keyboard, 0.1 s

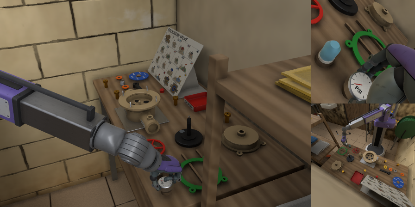R 6 653 654, 1 100 0, 80 0 60, 42, tips 15 17 122, 24 74 123, 6 74 123, -9 31 75, -18 31 66. Base. Camera 694, -2 49 87, 100 4 0

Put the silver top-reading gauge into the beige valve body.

> a1 r11 w2 x15 thumb 0 1 0 index 0 -1 0 middle 0 -1 0 ring 0 0 -1
